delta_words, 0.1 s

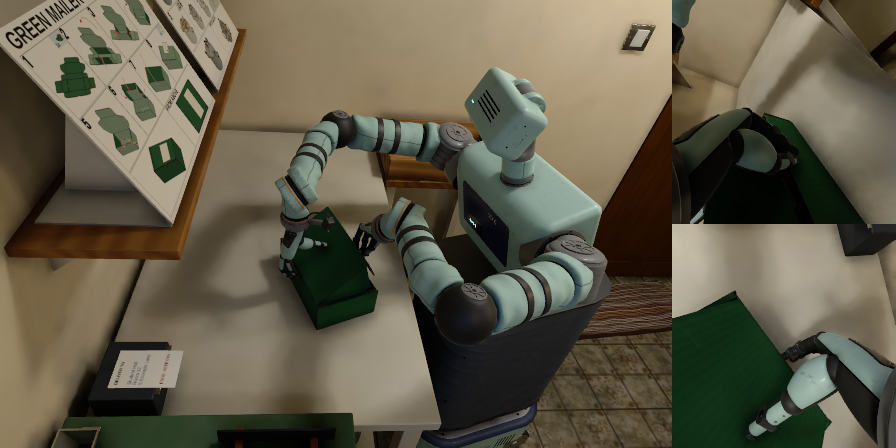R -6 725 741, 51 80 32, -67 60 -43, 81, tips 13 -12 103, 17 81 106, 4 89 105. L 121 740 790, -21 97 -10, 41 0 -91, 0, tips 12 -35 104, 19 -42 105, 4 -41 105. Base. Camera 824, 5 64 77, 100 -8 0

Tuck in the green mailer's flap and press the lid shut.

R right 1 away 1 tipaway 0 close 11t500504501i500494501m500500500 L left 8 up 3 near 3 tipaway 2 tipright 3t501496499i500502499m500501500 B500500500
